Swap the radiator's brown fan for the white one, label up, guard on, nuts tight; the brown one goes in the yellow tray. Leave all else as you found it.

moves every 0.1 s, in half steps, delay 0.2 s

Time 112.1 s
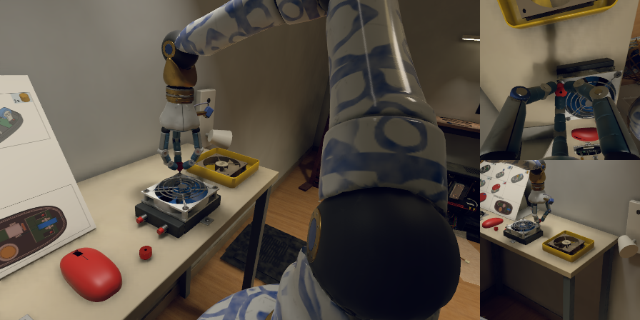C522 R472565392501600500537499407014t500486646i514508645m487507646e535473352

hold
hold
R500506500
R500510500501508503500
R500508500501550503500
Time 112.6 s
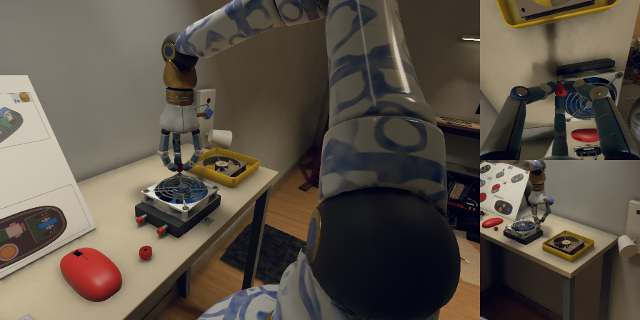C522 R472565392500600500537500407014t500486646i514508645m487507646e535473352

R501502498500594500500
R501502498500616500500
R501502498500618500500e474484479
R501502498500620500500
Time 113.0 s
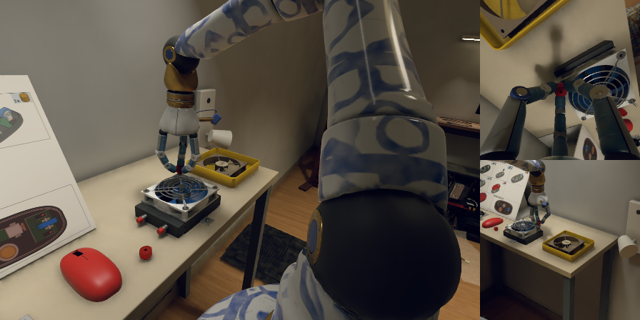C522 R472566392500600500479500402014t500486646i515507645m488507646e531470348

R501502498500620500500
R500502496500620500500
R499502497499620502500
R499502497499620502500
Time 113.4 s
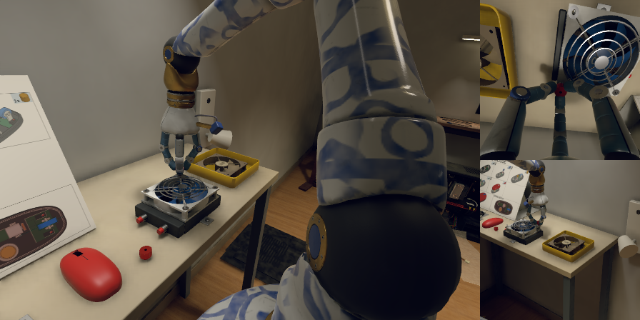C522 R472566392500600501411500455014t500485646i514507645m488507646e526467344

R499502497500618500500e479494488
R499502497498618499500
R499502497500620500500
R499502497500618500500
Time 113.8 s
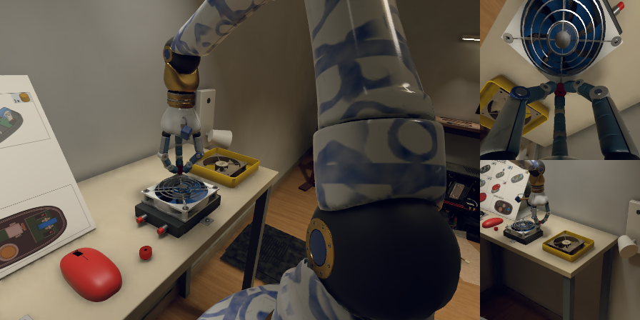C522 R472566392500600500409500542014t500485646i514507645m488507646e521465340

R498502499500620500500
R498502499500618500500
R498502499502618501500
R500502500502620501500e485498489
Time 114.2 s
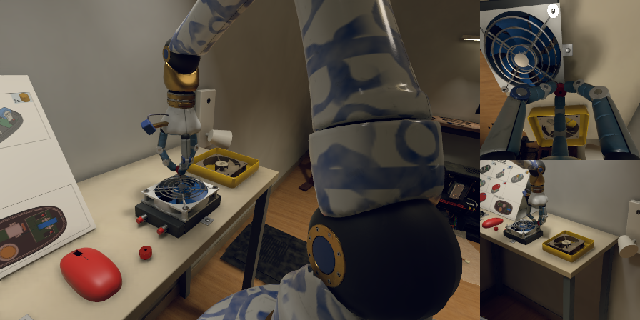C522 R472566392500600500476500597014t500486646i514507645m487507646e516464336

R500502500500618500500
R499502502500618500500
R500502500502620501500
R502502501502620501500
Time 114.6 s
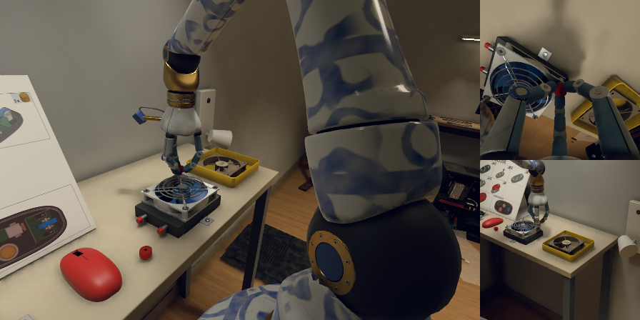C522 R472566392500600500560500580014t500485646i514507645m487507646e512463334

R501502503500618500500
R501502503500618500500e484502492
R502502501501618498500t501510495i488495494m511495494
R504502502501620498500
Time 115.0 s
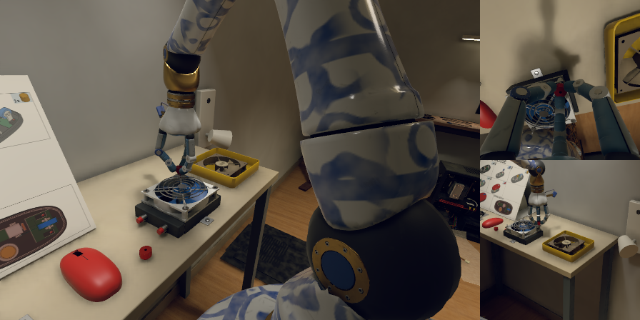C522 R472566392499600500600501503014t500485646i514507645m487507646e508463331

R504502502501612498500t500507497i491496496m508496496
R504498502500570500500t500502499i497498499m503499499
R504494500500526500500t500499500i501500500m500501500
Rt500499500i501500500m500501500
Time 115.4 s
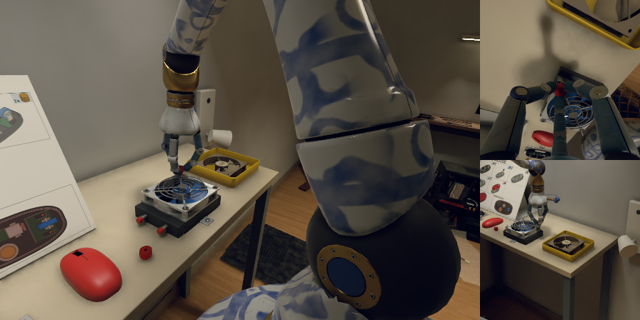C522 R472566392499600500575500434015t500485646i514508645m487507646e504464329

Rt500499500i502501500m499501500
Rt500499499i503502500m499501499
Rt500498499m499502499
R500500500i501500500m499502499
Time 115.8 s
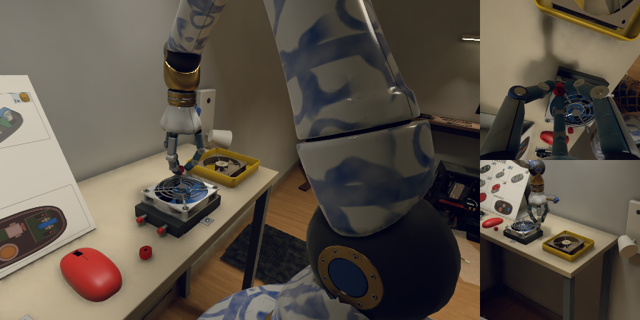C522 R472566392500600500574500433020t500482647i516508645m484508646e504463328

R500500500500476500500m499501500
R500498500500430500500t500499500i500500501m498501500
R500498500500394500500i501501501m498501501e521498512
R500500500500382500500t500499501
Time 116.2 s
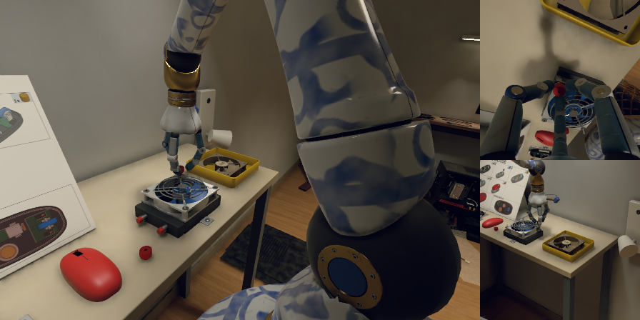C522 R472566392500600500588500452023t500480646i517509646m483509646e505463329

R500500500500380500500t500499501
R498498499498380499500i501501500
R500498500498382499500
R500500500500382500500e522500515
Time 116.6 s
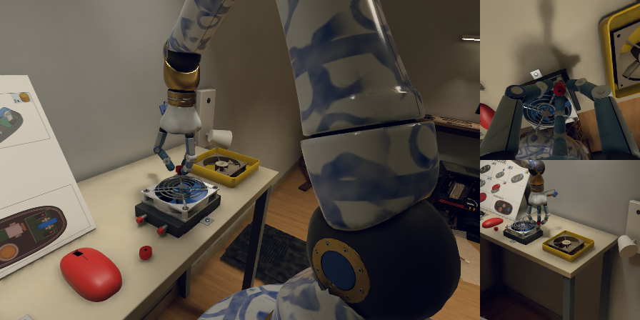C522 R472565392500600500592500538026t500479647i518510646m482510646e509463332

R500500500500380500500
R500500500498382499500
R498500499498382499500
R500500500499382502500
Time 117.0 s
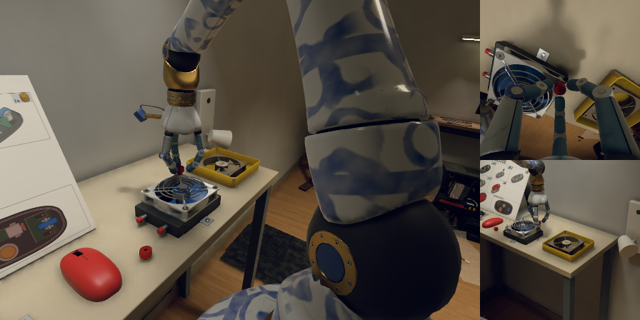C522 R472565392500600500528500596026t500479647i518510646m482510647e514463334

R500500500499382502500
R500500500498380499500e522506519
R500500500499380497500
R499500502500382500500
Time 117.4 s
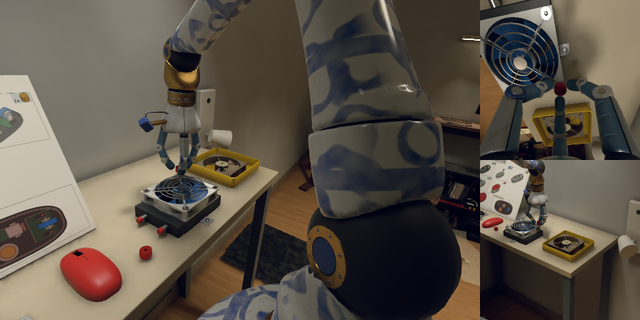C522 R472565392500600500443500582026t500479647i518510646m482510647e518464337

R498500499500382500500
R500500500500380500500
R500500500498382499500e527510522
R500500500498380499500
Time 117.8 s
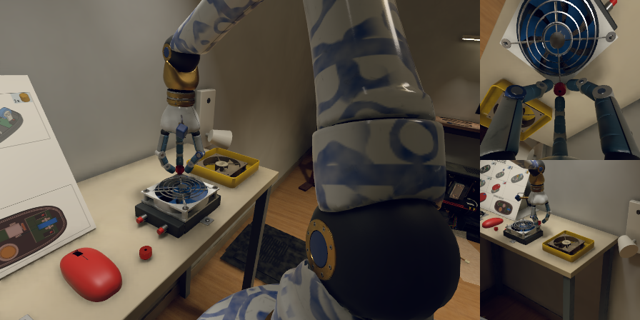C522 R472565392500600500400500507026t500479647i518510646m482510647e522465340

R500500500500382500500
R498498499500382500500
R498500499500380500500
R500504500500380500500e530518525
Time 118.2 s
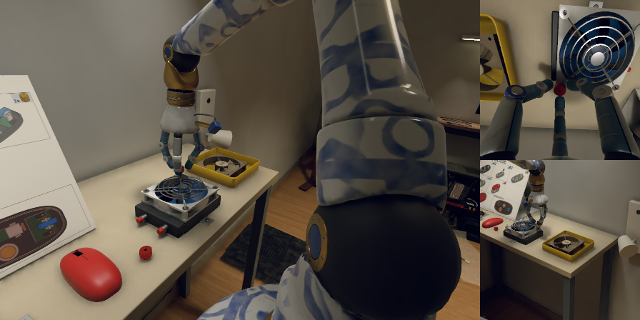C522 R472565392500600500432500426026t500479647i518510646m482510647e528467345

R500504500500382500500t500505500i496498500m504498500
R500500500500384500500
R498500499500404500500t500506500i496498500m504498500
R500500500500450500500t500505500i496498500m504498500
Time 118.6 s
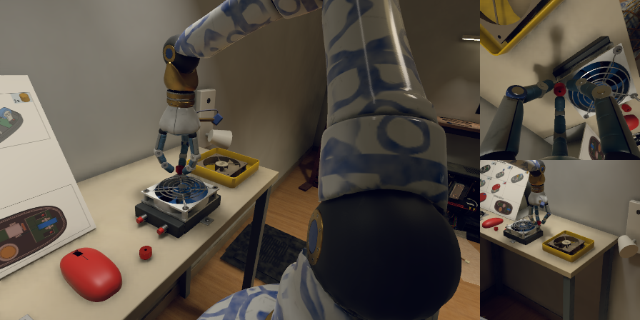C522 R472566392500600500515500401020t500482647i516509646m484509647e534471350

Rt500502499i499499499m502499499
Rt500505497i494495497m506497497
Rt500508495i490492494m510494494
R500500500500522500500i491493495m508495495
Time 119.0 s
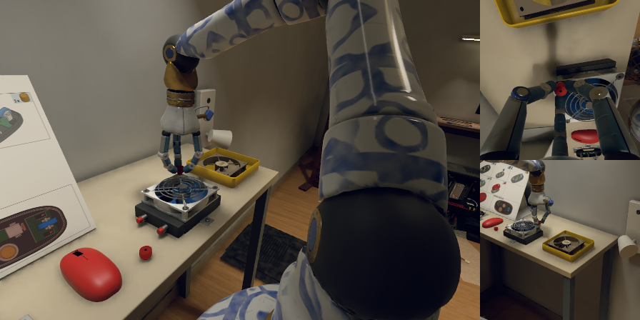C522 R472566392500600500537500407016t500485647i514509647m487508646e535473351

R500500500500570500500t500507497
R500500500500604500500m507496496e478484481
R500498500500618500500t500508497i490494495m508495496
R500498500500618500500t500510495i488494493m509494495
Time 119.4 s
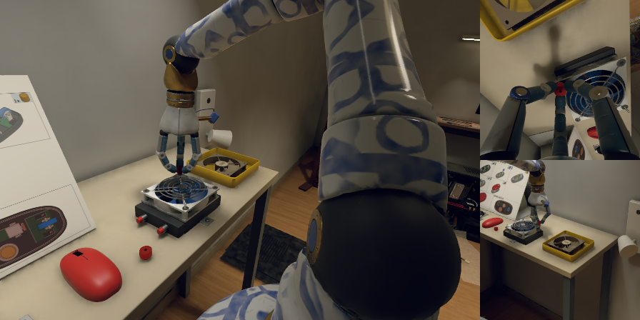C522 R472566392500600500492500400015t500485646i514508646m488508645e532470349

R501500498500618500500t500511495i487493493m510493494
R501500498500620500500
R501498498500620500500e477488483
R501498498500618500500i489493494
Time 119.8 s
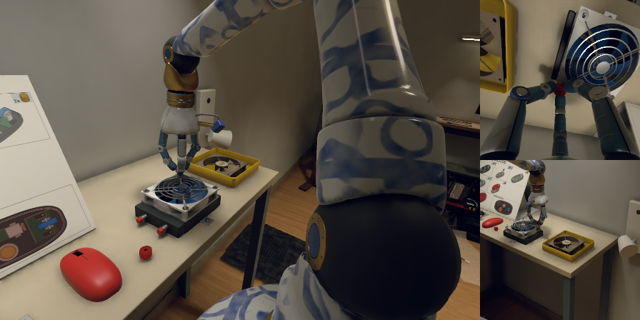C522 R472566392500600500417500444014t500485646i513508646m488507645e526467344

R501500498500618500500
R501500498500620500500
R501498498500618500500
R501498498500618500500e483496485
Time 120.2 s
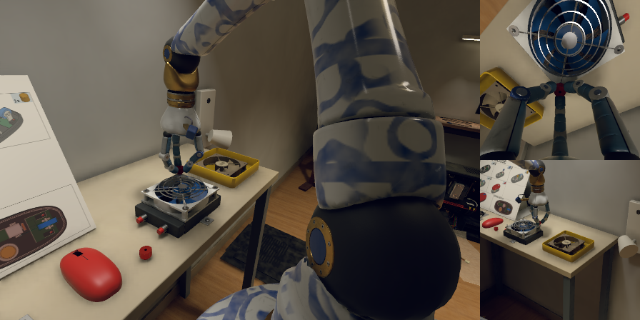C522 R472566392500600500404500530014t500485646i513508646m487508646e521465340

R501500498500618500500
R501500498500620500500i489491493m511492494
R498498499502618501500
R498498499502618501500
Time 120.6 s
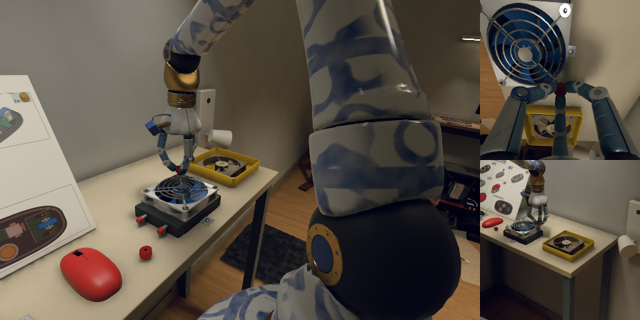C522 R472566392500600500464500593014t500486646i513508646m488508646e516464337

R500500500500618500500
R500500500500618500500e486498491
R500500500500620500500
R500500500502620501500
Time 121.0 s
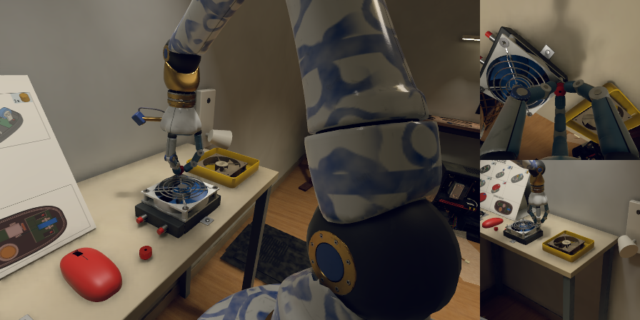C522 R472566392500600500549500587014t500485646i513508646m488508646e512463334

R500498500503618499500
R500498500500618500500
R501500503500618500500
R502500501501618498500e485502491
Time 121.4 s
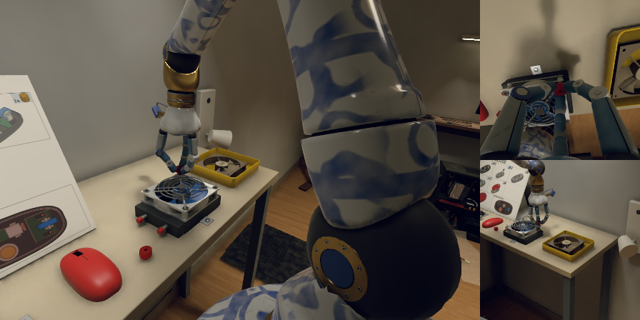C522 R472566392500600500599500515014t500485646i514508646m488507646e508463331

R502500501503618499500
R502498501502596501500t500506497i494496497m505496497
R502498501500550500500t500501500i499500500m501500500
Rt500499500i501500500m499500500
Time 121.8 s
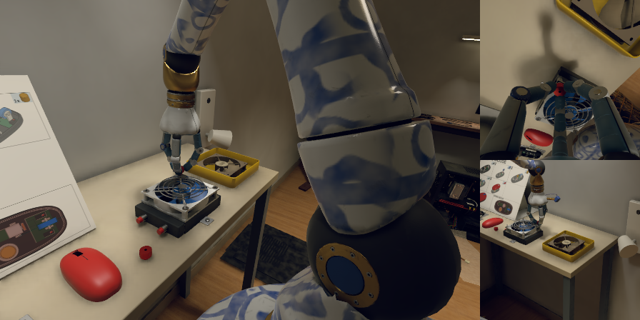C522 R472566392499600500578501438014t500485647i513508646m487507646e505463329

R502498501t500499500i502501500m499501500
R502498501t500498499m499501499
Rt500498499i503501499m499501499
Rt500497500i502501500m498501500
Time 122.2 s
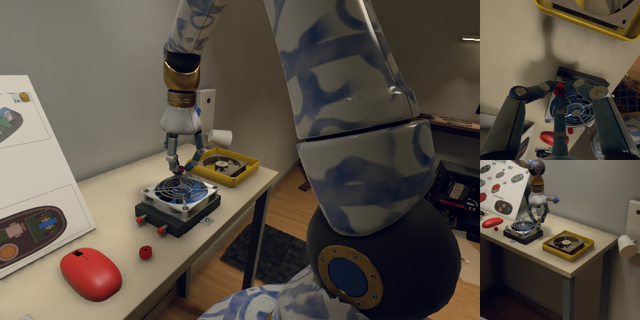C522 R472566392500600500574500433019t500482647i515509646m485509646e504463329

R500500500500498500500m498501500
R500500500500464500500t500498500
R500498500500416500500i501501500
R500498500500388500500i501501501m499501501
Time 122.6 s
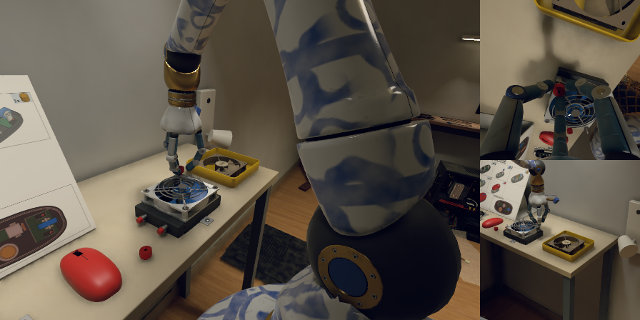C522 R472566392500600500581500441024t500480647i517509646m483510646e505463329

R498498499500382500500
R498500499498382499500
R500500500498382499500i501500500m499500500e524500516
R500500500500382500500
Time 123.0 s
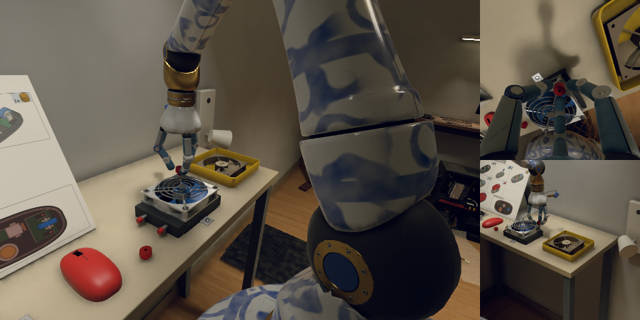C522 R472566392500600500597500523026t500479646i518510647m482511647e508463331

R500498500500380500500
R500500500498380499500
R500500500498380499500
R500500500499382502500
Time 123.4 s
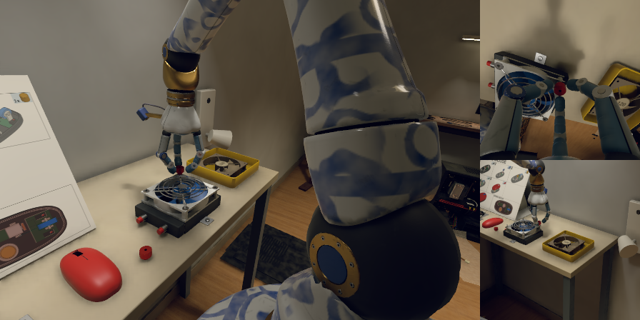C522 R472566392500600500542500591027t500479646i519510647m481511647e513463334

R500500500500380500500
R500500500498380499500e523504517
R498500499498382499500
R500500500500382500500
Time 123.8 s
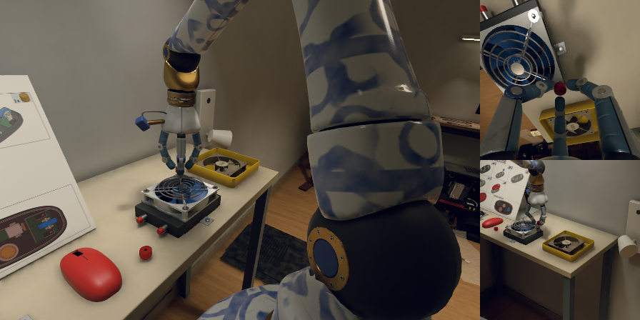C522 R472566392500600500456500590027t500479646i519510647m481511647e517464337

R498500499500382500500
R500500500498382499500e524508520
R500500500498382499500
R500498500500382500500
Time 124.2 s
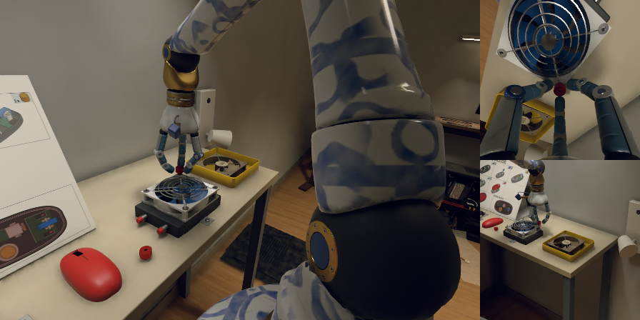C522 R472566392500600500402500522027t500479646i519510647m481511647e521465340

R498498499500380500500
R500500500500382500500
R500500500500380500500e528516524
R500502500500382500500
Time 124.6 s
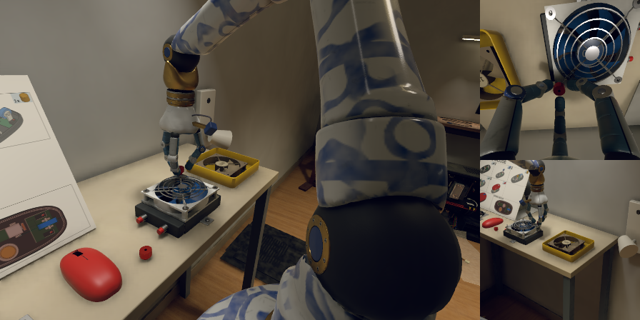C522 R472565392500600500422500437027t500479646i519510647m481511647e526467344

R500504500500382500500i499500500m501499500
R500504500500382500500t500504500i496498500m505498500
R500500500500382500500
R498498499500418500500t500504500i496498500m505497500
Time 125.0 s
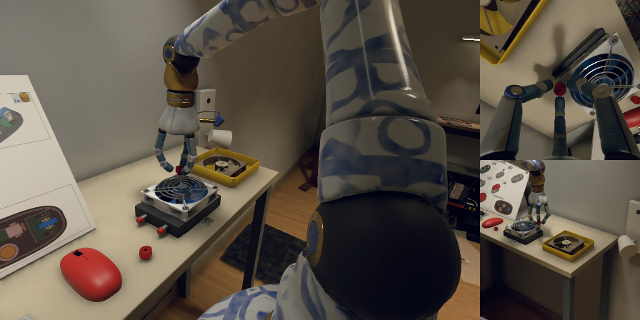C522 R472566392500600500500500400025t500480646i518510647m482510647e532471349

R500500500500464500500t500504500i495497500m505497500
Rt500501500i499499499m502499499
Rt500503498i494496497m504497497
R498500499500502500500t500506496i491494494m508495494
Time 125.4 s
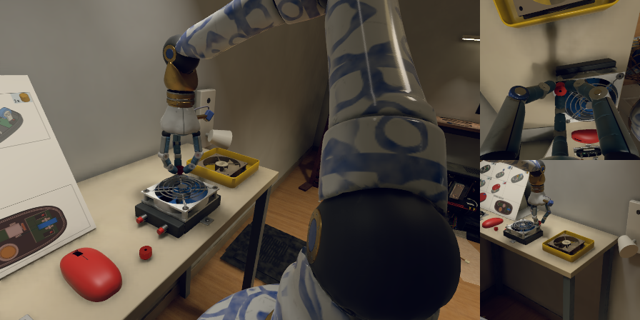C522 R472566392500600500537500407017t500483647i515509647m487508647e535472351

R500500500500536500500t500507497i490494495m509495495
R500500500500584500500e484486486
R500498500500612500500i489494495m508495496
R500500500500618500500t500508496i488494494m509494495
R500498500500620500500t500509496i486493493m511493494
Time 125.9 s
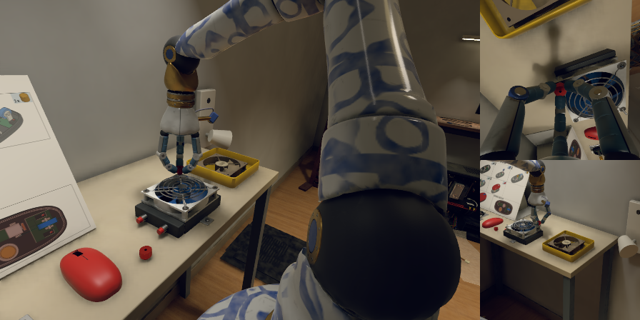C522 R472566392500600500497500400015t500484646i515508646m488507646e531470348

R501498498500620500500
R501500498500620500500e478490481
R500500500500618500500i487494493
R500498500500618500500t500510495
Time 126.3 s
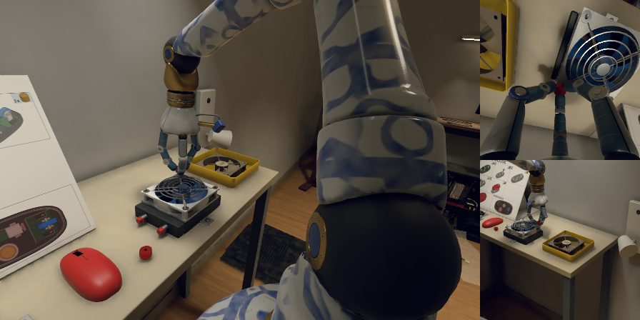C522 R472566392500600500420500441014t500484646i513507646m488507646e526467343

R500498500500618500500
R501500498500618500500
R501500498500618500500
R500498500500618500500e484494488
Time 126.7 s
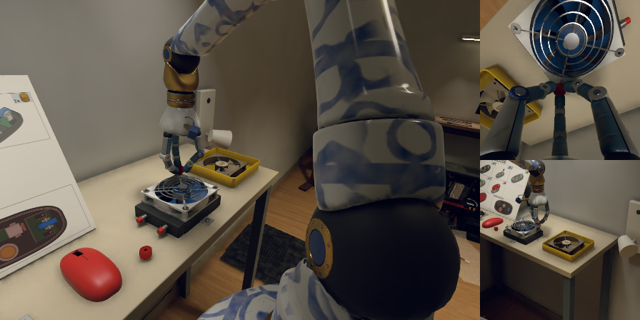C522 R472566392500600500403500525014t500484646i513507646m488507646e520465339

R500498500500620500500
R503500499500618500500
R501500498502620501500
R500498500502618501500m512492493
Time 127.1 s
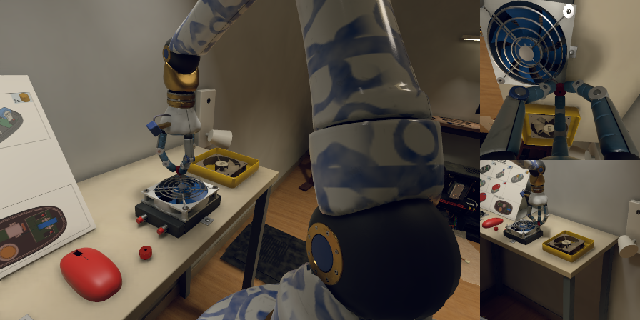C522 R472566392500600500459500591014t500485645i513508646m488507646e516464337

R500498500500618500500
R500500500500618500500e485500491
R502500501500620500500
R503498499500620500500
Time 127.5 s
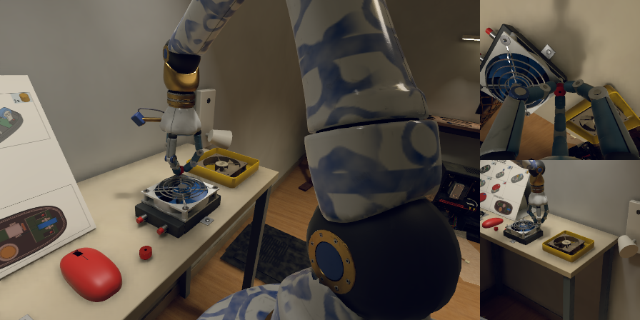C522 R472566392500600500545500589014t500485645i513508646m488507646e512463334

R500498500503618499500
R500500500503618499500
R502500501502620501500
R502498501500618500500e486500491
